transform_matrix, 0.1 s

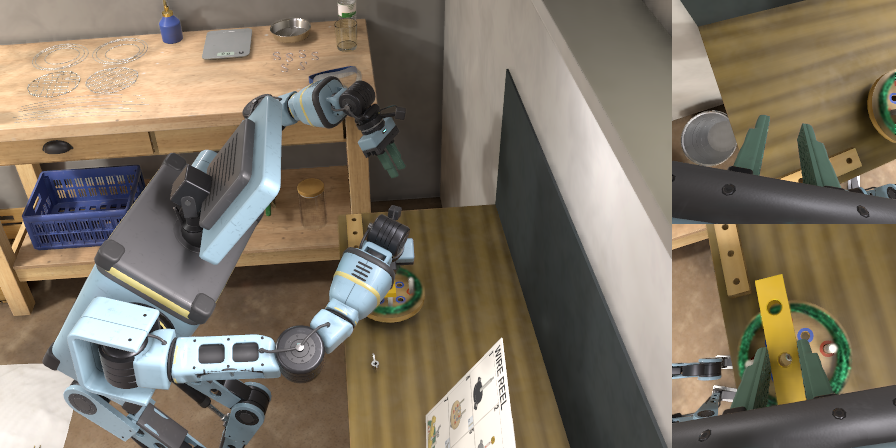R 496 204 133, -13 48 -87, 97 26 0, 28. L 459 493 202, 49 -13 -86, -25 -97 0, 30. Camera 802 -1116 1375, -24 74 -63, 96 26 -6
right matrix: -0.223 0.966 -0.127 0.496 0.839 0.257 0.480 0.204 0.496 0.000 -0.868 0.133; gripper: 0.028
left matrix: 0.836 -0.254 0.487 0.459 -0.220 -0.967 -0.125 0.493 0.503 -0.003 -0.864 0.202; gripper: 0.030

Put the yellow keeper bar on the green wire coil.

right matrix: -0.224 0.966 -0.130 0.497 0.838 0.259 0.480 0.205 0.497 -0.001 -0.868 0.128; gripper: 0.020
left matrix: 0.836 -0.253 0.487 0.459 -0.220 -0.967 -0.126 0.494 0.503 -0.002 -0.864 0.202
